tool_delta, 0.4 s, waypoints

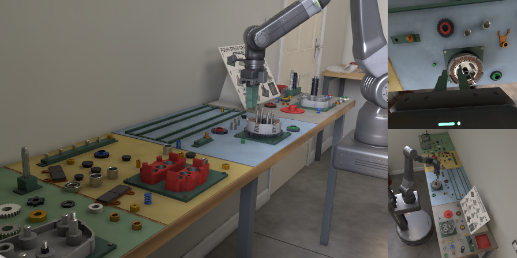R 208 312 1431, 1 100 0, 54 0 84, 24. Base. Camera 1283, 1 27 96, 100 -3 0

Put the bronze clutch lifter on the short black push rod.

R590371543500500500500
